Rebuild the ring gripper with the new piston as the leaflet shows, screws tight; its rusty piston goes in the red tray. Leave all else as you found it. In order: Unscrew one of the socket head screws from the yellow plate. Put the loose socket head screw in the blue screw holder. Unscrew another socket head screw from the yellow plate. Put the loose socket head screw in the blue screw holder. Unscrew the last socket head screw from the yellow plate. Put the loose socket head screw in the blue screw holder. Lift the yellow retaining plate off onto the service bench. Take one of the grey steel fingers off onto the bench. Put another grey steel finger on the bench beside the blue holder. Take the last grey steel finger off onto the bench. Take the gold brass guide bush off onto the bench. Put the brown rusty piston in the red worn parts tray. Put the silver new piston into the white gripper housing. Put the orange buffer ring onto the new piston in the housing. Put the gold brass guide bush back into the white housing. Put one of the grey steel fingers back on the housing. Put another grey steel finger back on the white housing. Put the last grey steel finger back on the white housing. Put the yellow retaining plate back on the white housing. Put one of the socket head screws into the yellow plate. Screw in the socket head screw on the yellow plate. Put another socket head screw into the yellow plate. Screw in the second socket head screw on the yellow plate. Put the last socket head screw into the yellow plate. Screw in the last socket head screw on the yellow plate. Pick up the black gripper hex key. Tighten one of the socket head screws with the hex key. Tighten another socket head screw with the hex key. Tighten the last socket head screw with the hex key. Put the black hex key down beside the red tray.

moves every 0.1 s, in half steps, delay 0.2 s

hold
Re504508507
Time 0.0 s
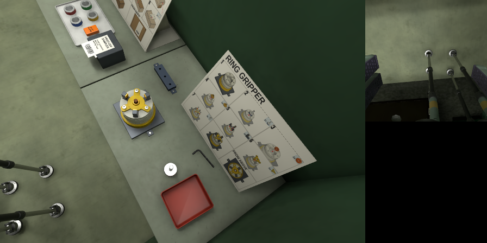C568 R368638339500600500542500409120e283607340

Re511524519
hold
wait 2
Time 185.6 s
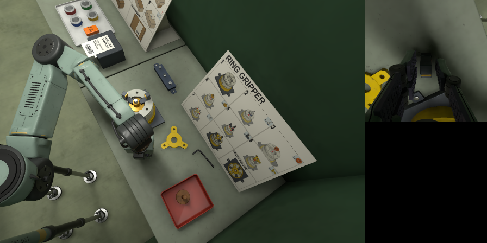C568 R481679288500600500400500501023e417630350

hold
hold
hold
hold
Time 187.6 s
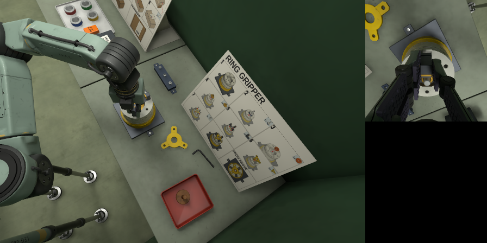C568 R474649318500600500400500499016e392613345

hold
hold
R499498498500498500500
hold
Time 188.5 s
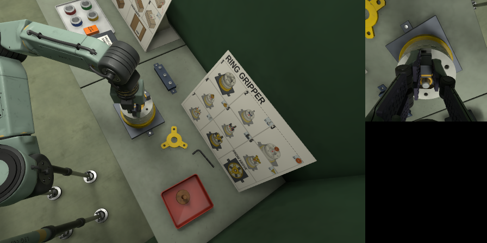C568 R474652318500600500400500498016e391613345

R500510500
R500512500
R500512500
R500510500
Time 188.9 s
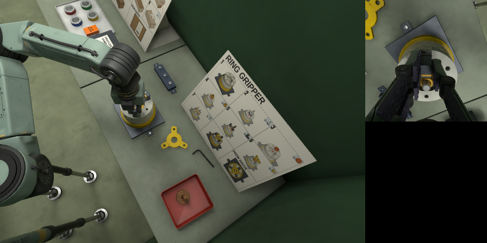C568 R474654318500600500400500499016e390615345

R500510500
R500510500
R500508500
R500504500
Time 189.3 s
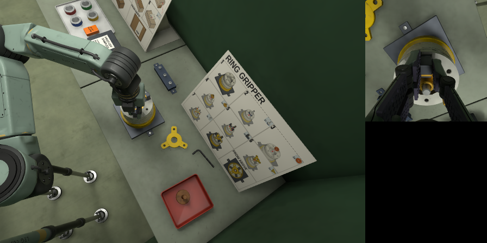C568 R474657318500600500400500499016e390616346

R500502500
hold
hold
R500500500
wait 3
R500500500500500500514
hold
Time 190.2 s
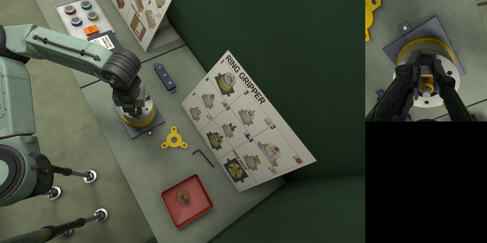C568 R474657318500600500400500499016e390616346

hold
hold
hold
hold
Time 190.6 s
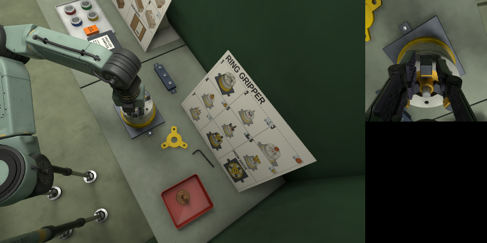C568 R474657318500600500400500499030e390616346

R500492500
R500470500
R503452498500498500500
R514452492500492500500e517468493
R530470487500484500500e527464491
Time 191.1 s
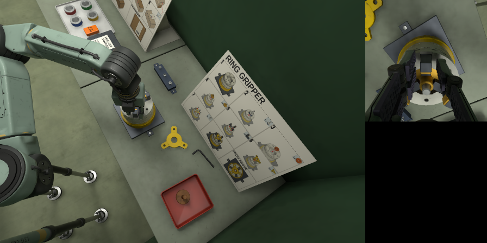C568 R474653318500600500400500499030e391614345

R548504479500470500500e543468494
R564534471500458500500e558474496
R579554465500450500500e579496504
R588564460499444498500e595514507
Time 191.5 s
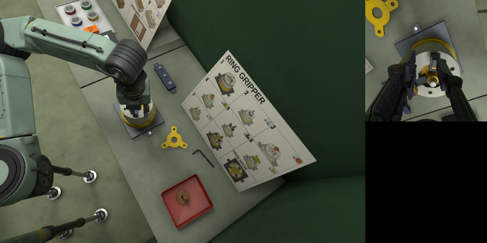C568 R482650314500600500402500482030e401607344

R593570457499442498500e605532508
R591570458499442498500e606538503
R591568458501442497500
R585564459501446497500
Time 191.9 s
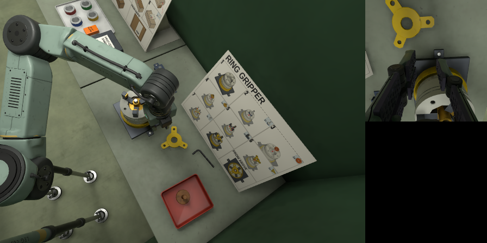C568 R501663306499600500417499444030e423612345

R573554466501454497500
R558544473499464498500
R537528483499476498500
R522516490501486497500
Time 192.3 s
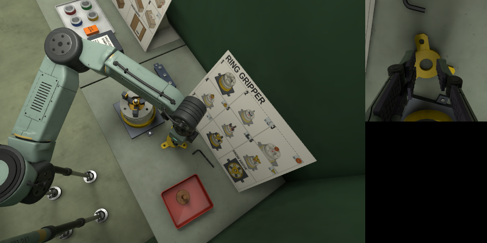C568 R518676298499600500443500418030e440615341

R510506497502494499500
hold
hold
R498522501e497502502
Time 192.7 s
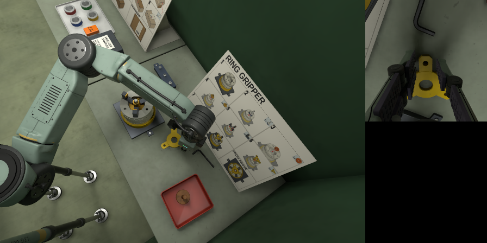C568 R522679296500600500451500413030e443616340

R498540501499498498500
R498530501
hold
R500500500
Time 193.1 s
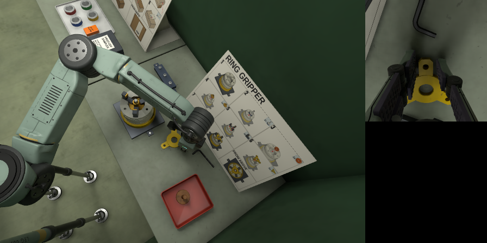C568 R522684296500600500452500412030e443618340

hold
R500502500500500500470
hold
hold
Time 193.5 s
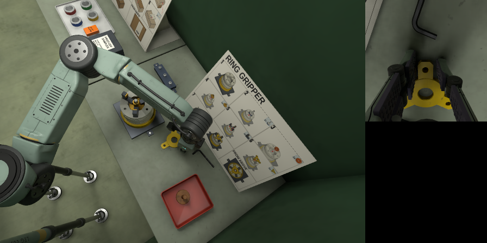C568 R522685296500600500452500412030e443618341

hold
hold
hold
R500496500
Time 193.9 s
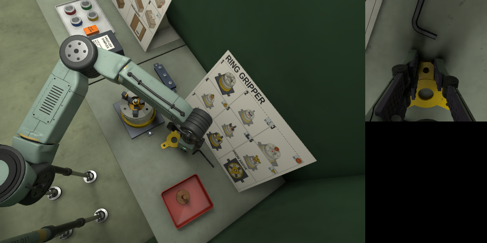C568 R522685296500600500452500412022e443618341

R500476500
R501450502
R500430500
R497420499e502492496
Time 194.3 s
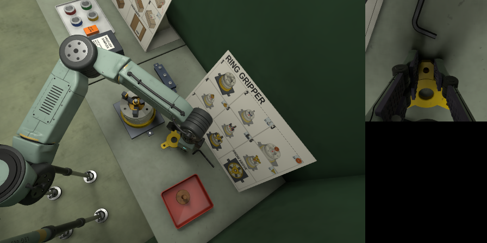C568 R522681296501600500452500412022e442616340

R495414503e500488496
R489418509e490474494
R469422523e468468500
R448434538e445476509
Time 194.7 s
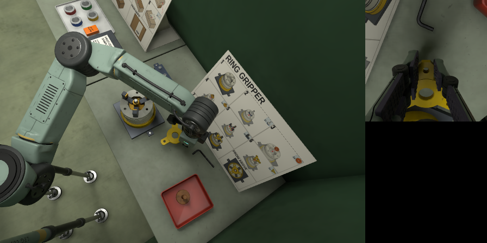C568 R521664297501600500452500412022e441612339

R429448553e424486517
R418458562e412492519
R411462566e406498518
R413464565e409502514
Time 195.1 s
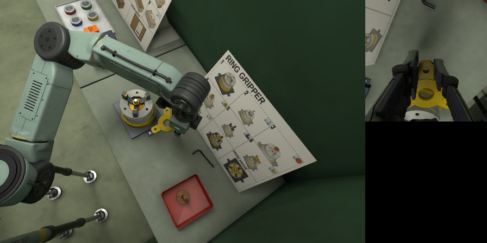C568 R509651306501600500452501412022e425608343

R419472559e412496505
R432484549e425492498
R451504536e446502499
R469522523501502502500e467514503
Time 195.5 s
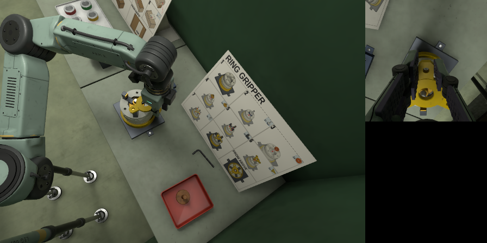C568 R491644319501600500452500412022e405608344

R485534514e482518506
R494534506e491516505
R498522501
hold
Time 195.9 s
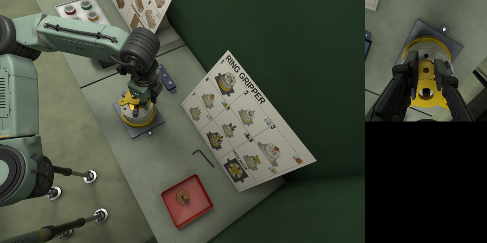C568 R485649324500600500451500413022e400611345

hold
hold
R500502500
R499504498
R497506499
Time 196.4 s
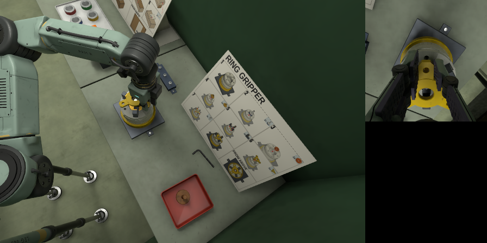C568 R485651324500600500451500413022e400612346

R498508501
R500510500
R502512499
R502512499
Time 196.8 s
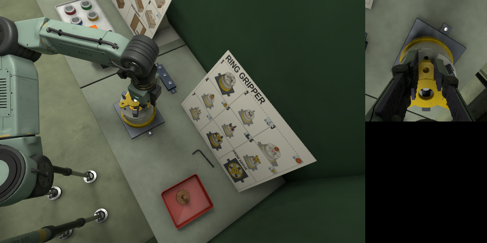C568 R485652324500600500451500413022e400613346

R500510500
R500510500
R500510500
R500512500
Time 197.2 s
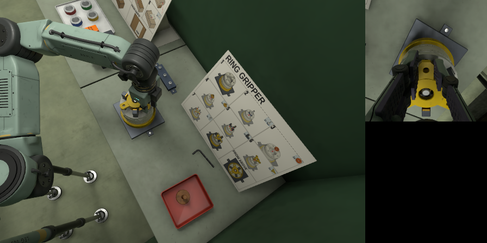C568 R485655323500600500451500413022e400614346

R498512501
R498510501
R500510500
R500510500
